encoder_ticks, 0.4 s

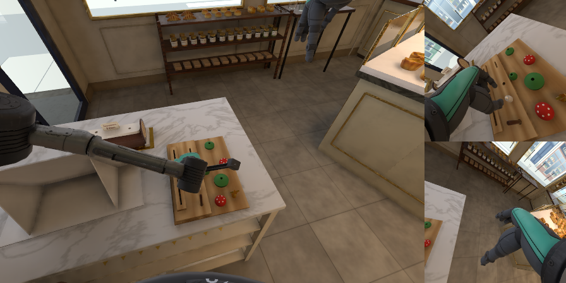R joints 94 38 -72 86 -116 85 -135, 589 -154 440, 0 0 -100, 100 0 0, 96, tips 15 -12 123, 21 106 124, 4 106 125, -13 107 122, -28 104 102. L joints 77 36 -115 114 27 -82 119, 412 104 87, 5 1 -100, -93 -36 -5, 18, tips 15 -23 124, 15 -70 125, 7 -44 74, -10 -40 66, -21 -39 60. Torso joints 428. Base. Camera 81 9 626, 67 8 -74, 12 -99 0
3115,2479,1234,3021,733,3012,507,96,15,-12,123,21,106,124,4,106,125,-13,107,122,-28,104,102,2925,2454,739,3347,2352,1118,3397,18,15,-23,124,15,-70,125,7,-44,74,-10,-40,66,-21,-39,60,428,0,0,2048

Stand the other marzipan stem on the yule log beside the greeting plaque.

3115,2479,1234,3021,733,3012,506,96,15,-12,123,21,106,124,4,106,125,-13,107,122,-28,104,102,2891,2430,733,3314,2327,1126,3413,18,15,-23,124,15,-70,125,7,-44,74,-10,-40,66,-21,-39,59,428,0,0,2048
